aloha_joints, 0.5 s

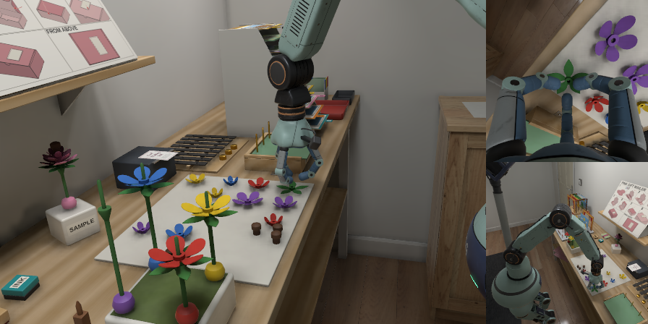R joints 27 39 106 7 29 -48, 416 -224 831, 0 0 -100, 96 26 0, 22, tips 0 -19 133, 16 10 133, -16 9 132. Torso joints 284. Base. Camera 191 677 1236, 34 -87 -36, -94 -33 -7
[0.469, 0.675, 1.852, 0.119, 0.498, -0.836, 0.15, 0.000, -0.019, 0.133, 0.016, 0.010, 0.133, -0.016, 0.009, 0.132, 0.284, 0.000, 0.000, 0.000]

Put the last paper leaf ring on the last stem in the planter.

[0.464, 0.717, 1.835, 0.123, 0.472, -0.844, 0.15, 0.000, -0.019, 0.133, 0.016, 0.010, 0.133, -0.016, 0.009, 0.132, 0.284, 0.000, 0.000, 0.000]
